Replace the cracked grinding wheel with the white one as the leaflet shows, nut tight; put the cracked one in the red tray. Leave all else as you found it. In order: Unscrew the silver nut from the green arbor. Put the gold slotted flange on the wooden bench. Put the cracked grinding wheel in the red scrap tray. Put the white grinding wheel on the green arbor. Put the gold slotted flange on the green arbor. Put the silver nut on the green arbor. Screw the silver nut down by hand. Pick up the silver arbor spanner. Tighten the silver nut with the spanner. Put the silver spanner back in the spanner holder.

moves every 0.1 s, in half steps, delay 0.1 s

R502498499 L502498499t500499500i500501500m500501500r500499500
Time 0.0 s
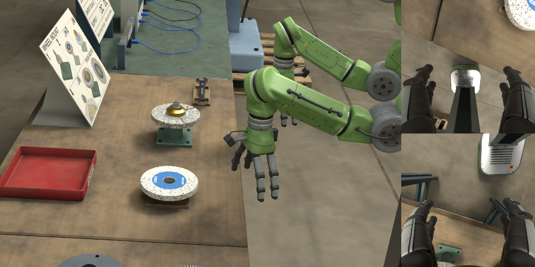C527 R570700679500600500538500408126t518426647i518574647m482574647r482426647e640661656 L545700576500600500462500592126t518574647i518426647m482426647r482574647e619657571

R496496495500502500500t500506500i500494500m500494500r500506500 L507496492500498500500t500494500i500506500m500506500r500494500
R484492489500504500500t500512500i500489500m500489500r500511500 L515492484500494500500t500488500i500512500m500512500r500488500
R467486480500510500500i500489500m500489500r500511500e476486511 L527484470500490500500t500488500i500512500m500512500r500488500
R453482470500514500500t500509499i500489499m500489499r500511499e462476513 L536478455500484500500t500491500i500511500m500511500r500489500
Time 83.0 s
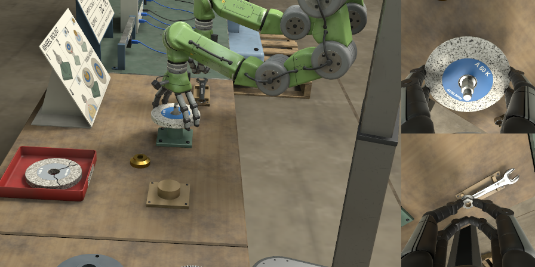C527 R511697750500600500548500588014t518485646i518516646m482507642r482496643e586645734 L492707676500600500434500575126t519576644i518422643m482422643r482577644e561657644

Ri501475487 Lt500490503i500516506m500516506r500482506
Ri501475487 Lt500501500i500500501m500500501r500500501
Lt500501500i500499499m500499499r500501499
Lt500501500i500499499m500499499r500501499
Lt500501500i500499499m500499499r500500499
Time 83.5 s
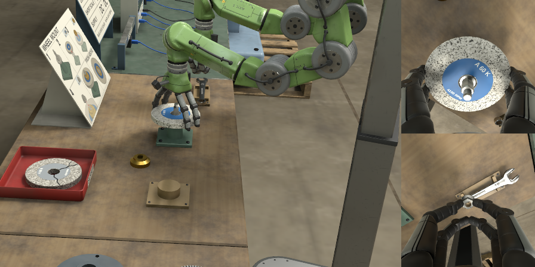C527 R511697750500600500548500588014t518485646i518516646m482507642r482496643e586645734 L492707676500600500434500575126t519578644i518419642m482419642r482580643e561657644

Lt500504498i500497497m500497497r500503497
Lt500511493i500490493m500491493r500509494
Lt500508495i500490493m500490493r500510494
Lt500504497i500494496m500493496r500505497
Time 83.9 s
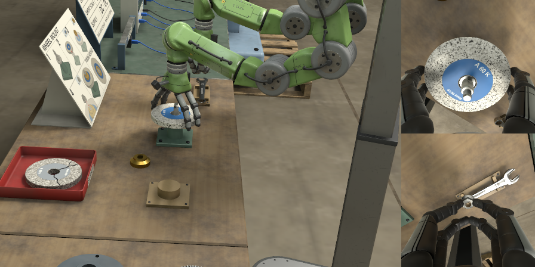C527 R511697750500600500548500588014t518485646i518516646m482507642r482496643e586645734 L492707675500600500434500575126t519585640i518414638m482414638r482585639e561657644

Li500499500m500499500r500500501
L503484500t500499501i500503503m500503503r500497502
L502464499i500504504m500505504
L503462498
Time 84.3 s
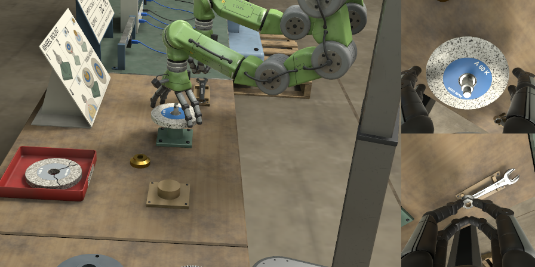C527 R511697750500600500548500588014t518485646i518516646m482507642r482496643e586645734 L492705676500600500434500575126t519587639i518411637m482411637r482587639e561656644

L503472498
L502484499
hold
hold
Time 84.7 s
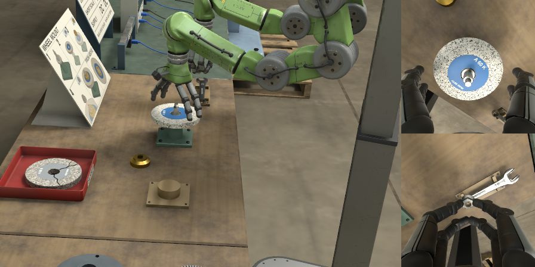C527 R511697750500600500548500588014t518485646i518516646m482507642r482496643e586645734 L492700675501600500434500575126t519587639i518414639m482414639r482586639e561653644

hold
hold
L503480500t499495504i500506504m500504503r500497503
L500462497t499489506i500512507m500510506r500491506
L490452480t500487507i500514507m500512507r500489507
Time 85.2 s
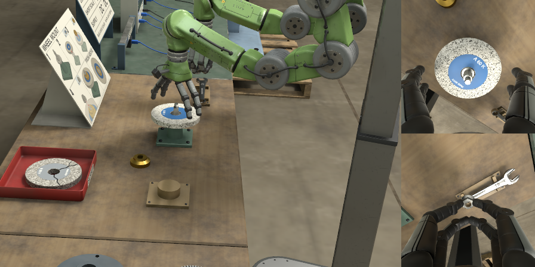C527 R511697750500600500548500588014t518485646i518516646m482507642r482496643e586645734 L492697675500600500434500575126t519584641i518416641m482415640r482585640e560653644

L480454460t500488504i500513504m500512505r500487505
L471470444i500512502m500511503r500487503
L464490432t500496500i500511500m500510501r500489501
L460498427t500498500i500512500m500512500r500489500
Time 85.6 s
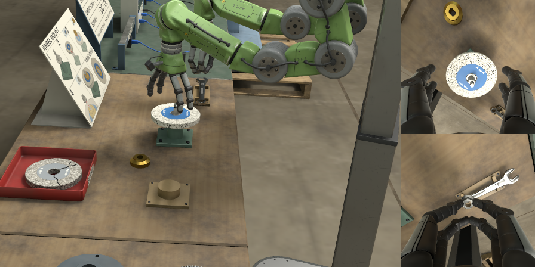C527 R511697750500600500548500588014t518485646i518516646m482507642r482496643e586645734 L487689666501600500434500575122t518570646i518433647m482430647r482569646e558647643

L460500427500498503500t500496500i500511500m500512500r500488500
L463498428t500493500i500512500m500511500r500488500
L463498428t500489500i500512500m500512500r500487500
L462500429t500489500i500512500m500512500r500488500
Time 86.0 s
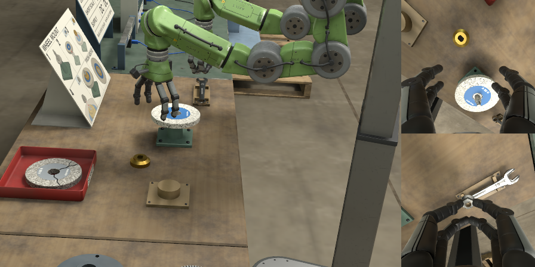C527 R511697750500600500548500588014t518485646i518516646m482507642r482496643e586645734 L477689650500600501433499574102t518564647i518447647m482444647r482555646e553646639

L464508432t500490500i500512500m500512500r500488500
L471532444t500491500i500505500m500511500r500489500
L481556462t500491500i500505500m500505500r500495500
L491570482t500490500i500503500m500505500r500496500e499524496
